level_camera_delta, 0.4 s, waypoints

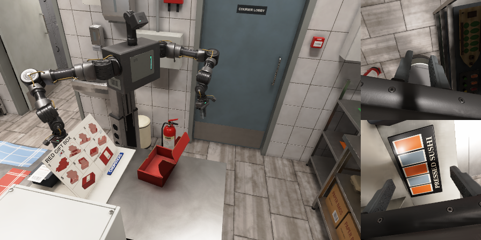R -654 961 1026, 0 100 0, -96 0 26, 101. L 197 898 1365, 15 98 -15, -58 -4 -82, 30. Base. Camera 1930, 2 57 82, 100 -4 0

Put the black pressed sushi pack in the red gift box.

R501559500500500500497 L500500500 B500500500
